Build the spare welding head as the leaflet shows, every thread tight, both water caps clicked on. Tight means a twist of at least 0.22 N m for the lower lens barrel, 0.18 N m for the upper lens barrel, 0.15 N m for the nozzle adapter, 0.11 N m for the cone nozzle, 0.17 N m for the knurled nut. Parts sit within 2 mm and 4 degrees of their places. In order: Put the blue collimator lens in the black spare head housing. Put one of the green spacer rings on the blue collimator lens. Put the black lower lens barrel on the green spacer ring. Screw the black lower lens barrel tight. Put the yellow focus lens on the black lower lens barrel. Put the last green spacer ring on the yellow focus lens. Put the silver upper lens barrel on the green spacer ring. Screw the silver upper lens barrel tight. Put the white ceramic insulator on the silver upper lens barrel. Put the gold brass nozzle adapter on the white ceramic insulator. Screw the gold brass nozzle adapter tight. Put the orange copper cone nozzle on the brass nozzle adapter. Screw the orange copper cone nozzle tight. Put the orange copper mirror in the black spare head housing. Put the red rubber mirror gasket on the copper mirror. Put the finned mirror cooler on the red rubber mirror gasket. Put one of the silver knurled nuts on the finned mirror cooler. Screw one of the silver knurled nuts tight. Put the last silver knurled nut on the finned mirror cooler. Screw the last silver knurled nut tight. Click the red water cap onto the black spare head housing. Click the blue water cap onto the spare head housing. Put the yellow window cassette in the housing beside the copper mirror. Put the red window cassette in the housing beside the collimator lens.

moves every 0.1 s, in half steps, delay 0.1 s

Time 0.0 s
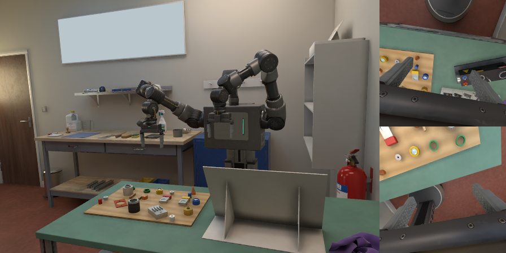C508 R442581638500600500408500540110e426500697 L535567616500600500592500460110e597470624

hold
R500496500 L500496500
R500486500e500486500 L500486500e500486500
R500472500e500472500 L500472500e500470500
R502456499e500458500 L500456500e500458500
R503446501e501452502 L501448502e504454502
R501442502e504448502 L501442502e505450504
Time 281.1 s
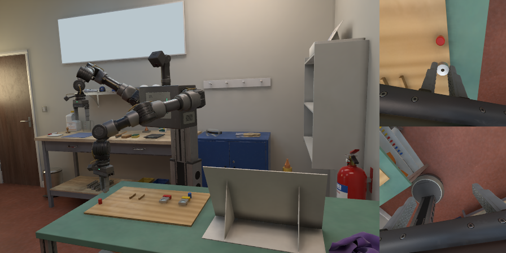C508 R324545694500600500421500561110e324465754 L386625591500600500420500560021e439531609

hold
L500498500 B500500505
B500500519
R502500499 L502500499 B500500538
L504502495 B500500553
R506498491 L506502494 B500500560
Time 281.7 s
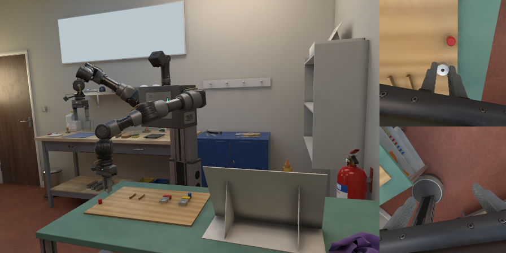C508 R326545687500600500418500557110e323465747 L393625587500600499417501556021e445531608

B500500559
L503498501 B500500549
B500500532
L496496505
R493502507 L492498505
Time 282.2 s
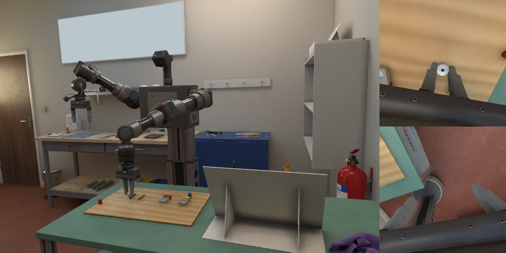C508 R337545660500600500409500541110e322465720 L421625575500600500408500540021e468531606

hold
L498500501
hold
hold
hold
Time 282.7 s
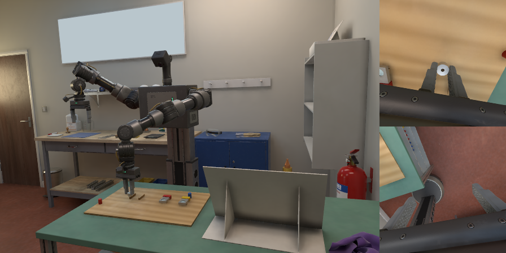C508 R336546661500600500409500540110e322466720 L420625576500600500408500540021e468531606

R501498502
hold
hold
hold
L516490499500492500500
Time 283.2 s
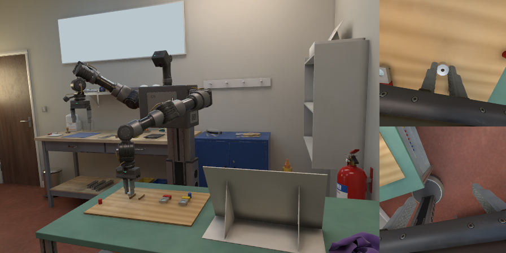C508 R336545661500600500409500540110e322465720 L420625576500600500408500540021e468531606

L534482497500482500500
L567472492500464500500
L594470491500448500500
L618468487501432502500e636472445
L628470488501422502500e638470455
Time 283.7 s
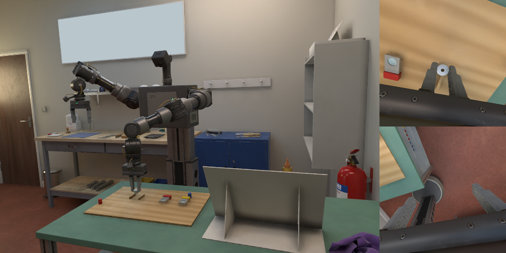C508 R336545661500600500409500540110e322465720 L431620574500600499402500519021e482527598

L634470489503412501500e633462466
L630472491502406499500e627472479
L629472490502400499500e624470489
L629474490502396499500e622478497
Re500498500 L629474490503394501500e620474505
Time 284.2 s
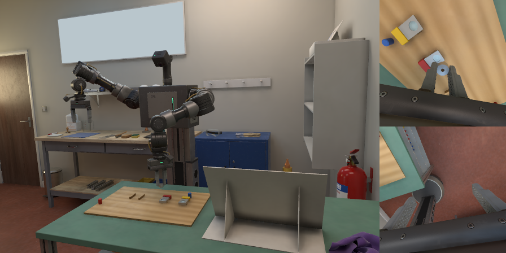C508 R336545661500600500409500540110e322465720 L462613572500600499415499448021e515520591

Re502498499 L627476489503396501500e613476512
L624478489502396499500e609484517
L621478488500396500500e605478525
L622478490500394500500e601478530
L620478491502396499500
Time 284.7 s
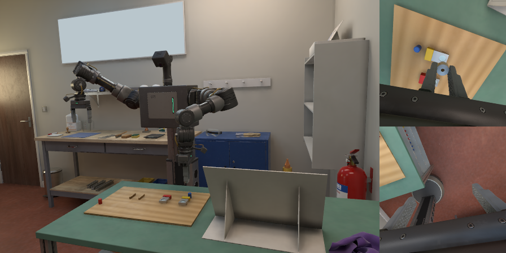C508 R336545661500600500409500540110e322466720 L493608569499600500487499401021e543515594

L624478489502394499500
L625484490502396499500e587490541
L628480488500396500500e585486547
L631482489500396500500e579492549
L633484488500398500500e572502548
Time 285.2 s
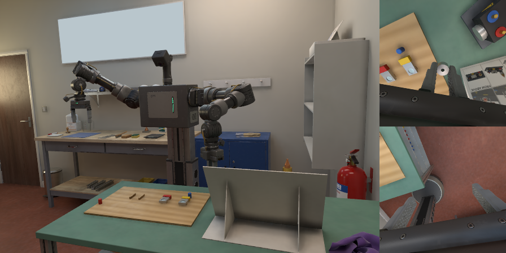C508 R336545661500600500409500540110e322465720 L523603566499600500568500427021e566511603

L634488489501404497500
L631494489499412498500
L627500489500420500500
L612512489500434500500
L592520490500448500500
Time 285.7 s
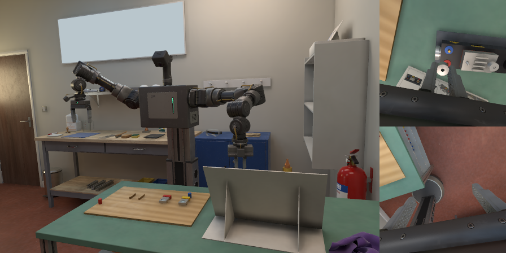C508 R336545661500600500409500540110e322465720 L555601563499600500600501498021e581513615

L558526493499466498500
L532528498499478498500
L509518499499490498500
L503508501
L498500501500500500500
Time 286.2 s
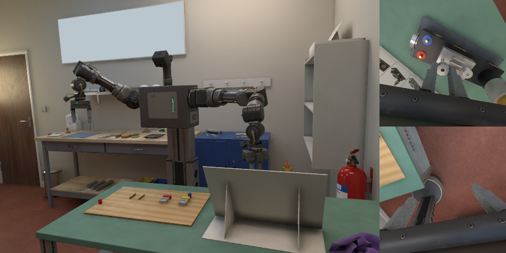C508 R336545661500600500409500540110e322465720 L569606562500600500596500526021e584516617

hold
hold
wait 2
L499500498
hold
hold
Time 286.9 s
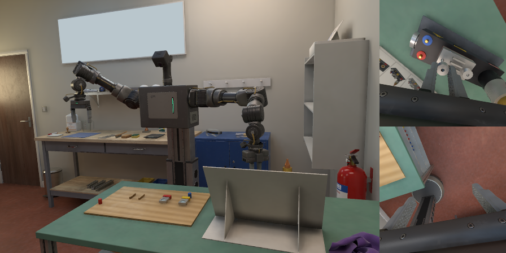C508 R336545661500600500409500540110e322465720 L569606562500600500596500526021e584517617

L498498501
hold
hold
L500502500
L500506500
L499512503
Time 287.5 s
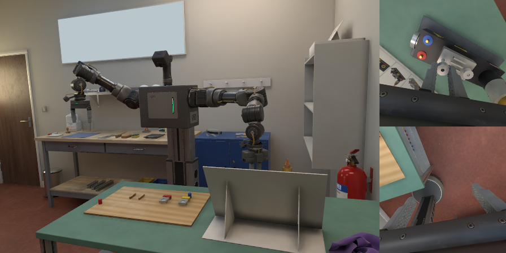C508 R336545661500600500409500540110e322465720 L569606562500600500596500526021e584517617

L499512503
L499508503
L500504500
L500504500
L500504500
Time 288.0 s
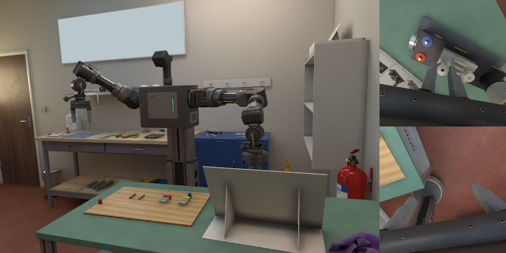C508 R336545661500600500409500540110e322465720 L569609562500600500596500526021e584517617

L500506500
L500510500
L500512500
L499512503
L500512500
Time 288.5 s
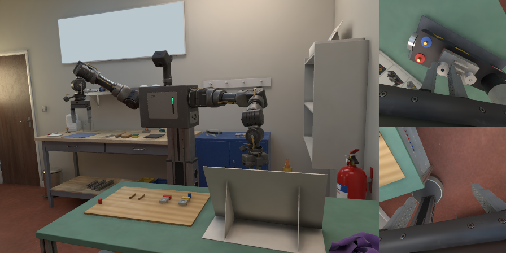C508 R336545661500600500409500540110e322465720 L569611562500600500596500526021e583518616

L500508500
hold
hold
L501502502500546500500e499490498
L501502502500594500500
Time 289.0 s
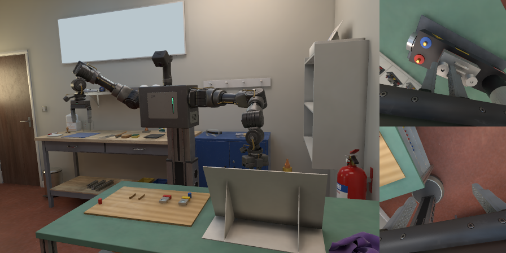C508 R336545661500600500409500540110e322465720 L569612562500600500597500525021e583519616

L501502502500626500500
L501502502500630500500
L500502500500630500500e497488495
L500502500499628498500
L500502500499628498500
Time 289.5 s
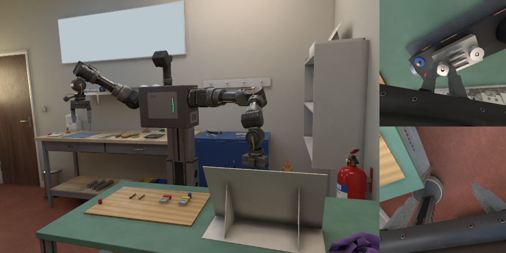C508 R336545661500600500409500540110e322465720 L569612562499600500572500430021e582516615

L500502500500628500500e499500498
L500502500500628500500
L500502500500628500500
L500502500500628500500e502506499
L500502500500626500500
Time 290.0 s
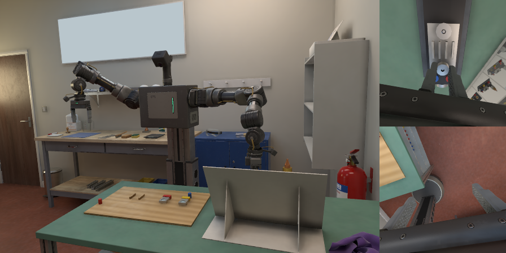C508 R336545661500600500409500540110e322465720 L569612562500600500472500404021e582515615

L500502500500628500500
Re499500498 L500502500500628500500e501502502
L500502500500628500500
L500502500500626500500
L500502500500630500500e502500499
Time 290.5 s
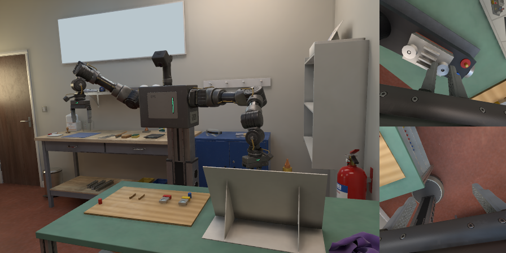C508 R336545661500600500409500540110e322465720 L569612562500600500402500478021e582516615

L500502500498628501500
L498502501498626501500
L498502501500626500500e502502499
L498502501500628500500
L498502501500630500500
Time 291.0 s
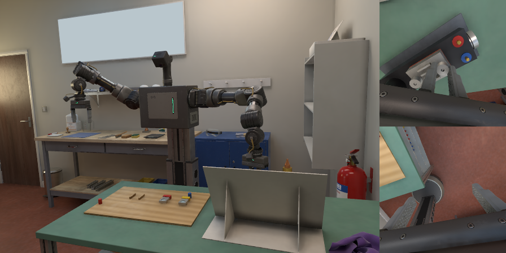C508 R336545661500600500409500540110e322466720 L569612562500600500434500575021e582516615

L498502501500628500500
L498502501500620500500
L498502501500586500500
L500502500500546500512
L500502500500516500500
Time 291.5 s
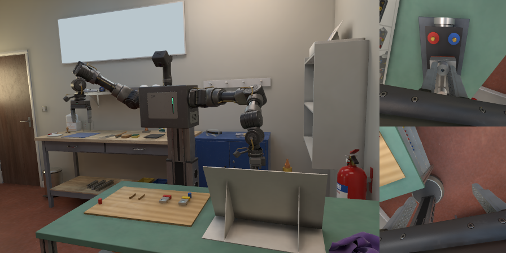C508 R336545661500600500409500540110e322466720 L569613562500600500519500598021e581514615

hold
hold
L500498500500492500500
L501498502500452500500
L501498502500406500500
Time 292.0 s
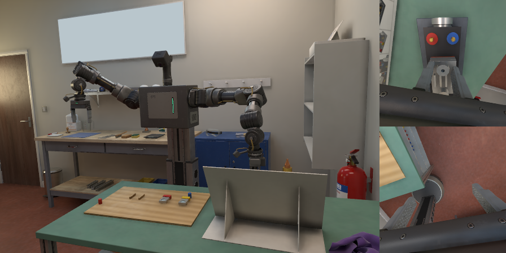C508 R336545661500600500409500540110e322466720 L569613562500600500519500598033e581514615

L501500502500376500500
L499500498500370500500
L500500500500370500500
L500500500500370500500
L500500500500370500500
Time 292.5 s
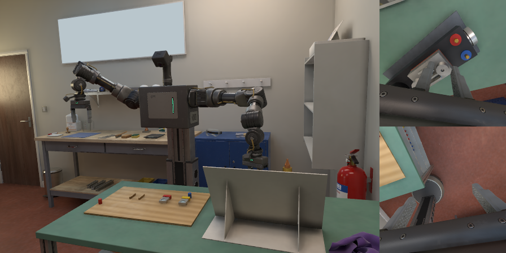C508 R336545661500600500409500540110e322465720 L569613562500600500426500568033e582517615

L500500500500370500500
L500500500500372500500
L500500500500370500500
L500500500500370500500e501502502
L501500502500370500500
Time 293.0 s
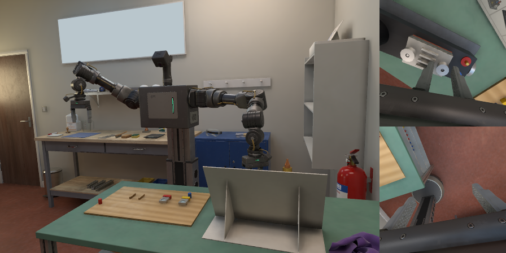C508 R336545661500600500409500540110e322465720 L569613562500600500406500466033e583521616

L500500500500370500500
L500500500500370500500
L500498500500368500500
L500500500500370500500
L498500501500370500500
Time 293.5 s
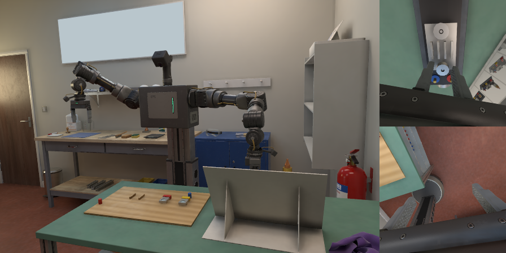C508 R336545661500600500409500540110e322465720 L569613562500600500488500401033e583522617

L498500501500372500500e500502500
L501500502500372500500
L500498500500370500500
L500500500501370502500
L500500500501370502500
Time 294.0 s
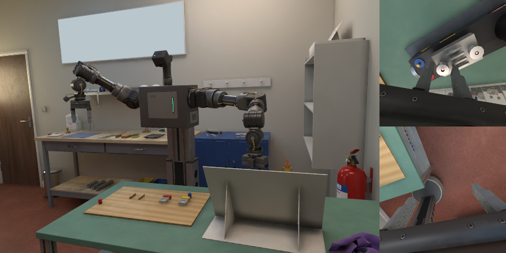C508 R336545661500600500409500540110e322465720 L569613562500600500583499444033e584524617

L500500500500370500500
L500500500500370500500
L498500501500370500500e500504500
L500500500500378500466
L500498500500412500500
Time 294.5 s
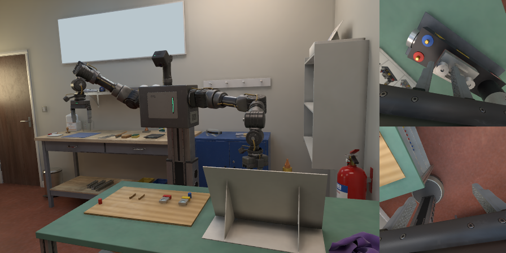C508 R336545661500600500409500540110e322465720 L569613562500600500588500547033e584526617

L501500502500450500500
L500500500500480500500
hold
hold
hold
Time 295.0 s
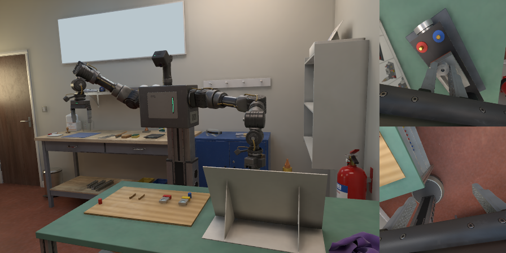C508 R336545661500600500409500540110e322465720 L569613562500600500568500573022e583527617

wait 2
L500500500500548500500
L500500500500596500500
L500500500500624500500
L500500500500630500500e500488500
L500500500500630500500
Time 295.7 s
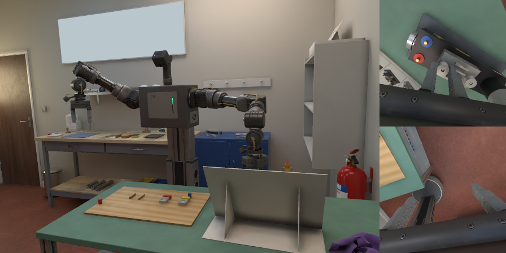C508 R336545661500600500409500540110e322465720 L569613562500600500598500521021e583526617

L500500500500628500500
L500500500500628500500
L500500500500630500500
L500500500500630500500
L500500500500628500500e499488498
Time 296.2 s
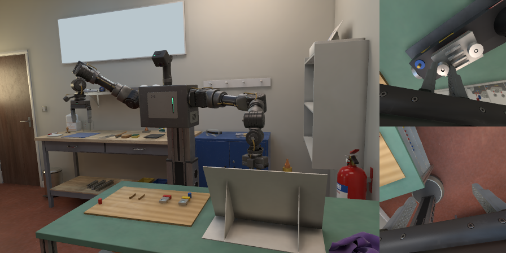C508 R336545661500600500409500540110e322465720 L569613562500600500564500423021e583524617

L500500500500630500500
L500500500500628500500
L500500500500628500500
L500500500500630500500
L500500500500630500500
